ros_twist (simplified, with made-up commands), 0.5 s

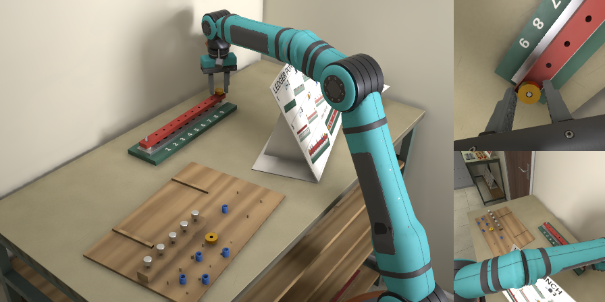R 879 -216 71, -1 0 -100, 59 81 0, 38. Base. Camera -143 1001 878, 53 -65 -55, -78 -63 0

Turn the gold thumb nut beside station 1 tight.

twist: {linear: {x: 0.001, y: 0.000, z: 0.000}, angular: {x: 0.00, y: 0.00, z: -1.30}}
gripper: {position: 0.000}
cmd_vel: {linear: {x: 0.000, y: 0.000}, angular: {z: 0.000}}
